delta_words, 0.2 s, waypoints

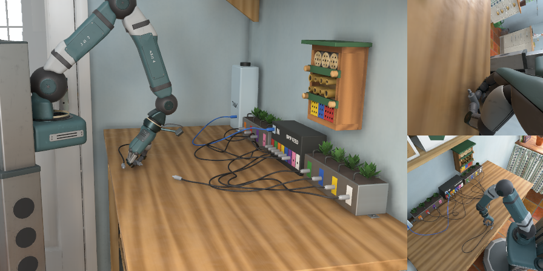R -227 473 1604, -26 88 40, -56 20 -80, 1, tips 18 34 106, 19 58 106, 6 43 69. Base. Camera 479, 0 22 97, 100 -2 0

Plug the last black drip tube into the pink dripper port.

R right 33 up 15 away 16 tipaway 15 ccw 22 tipright 13 close 1t501503498i500498499m500500495 B500500500
